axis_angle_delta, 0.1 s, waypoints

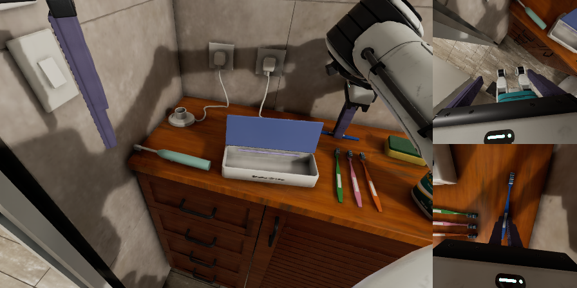R 455 -618 14, 0 1 -100, 68 -73 0, 13. L 354 50 303, 0 0 -100, 0 -100 0, 128. Camera 145 -38 445, 67 -34 -66, -45 -89 0

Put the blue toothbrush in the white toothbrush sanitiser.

right position: 0.0 0.0 0.1; gripper: 0.0
left position: 0.1 0.0 0.0
